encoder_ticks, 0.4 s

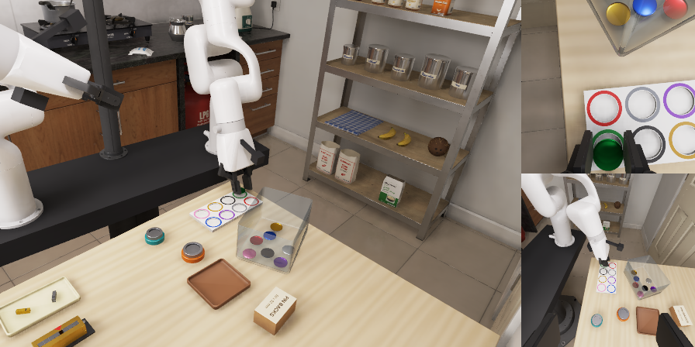R joints 13 -25 -20 126 47 90 -111, 394 -194 1144, -7 82 -56, 98 16 10, 89. L joints -2 -16 34 169 -17 7 49, 357 172 807, 35 0 -94, 0 -100 0, 31. Camera 1045 -420 1399, -61 59 -52, 66 75 7
2202,1764,1824,3478,2578,3068,782,89,2026,1870,2432,3974,1851,2127,2604,31

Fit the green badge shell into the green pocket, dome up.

2202,1764,1824,3478,2578,3068,782,89,1967,1888,2480,3970,1814,2107,2632,28
